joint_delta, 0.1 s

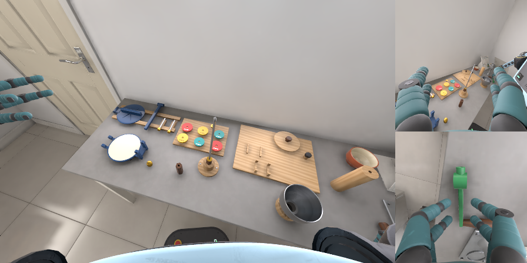R joints 59 126 -120 102 -88 30 157, 66 -625 830, -1 -12 -99, 100 -5 0, 34, tips 18 -25 131, 19 25 131, -19 25 131, -19 -25 131. L joints 3 50 37 100 -47 91 -128, 411 347 1231, 34 -94 -7, -90 -34 26, 112, tips 19 66 131, 19 -66 131, -19 -66 131, -19 66 131. Torso joints 750. Base. Camera 125 -5 1443, 61 -4 -79, -7 -100 0

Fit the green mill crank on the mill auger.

R529460451462494474510501i500500500m500500500r500500500 B500500500
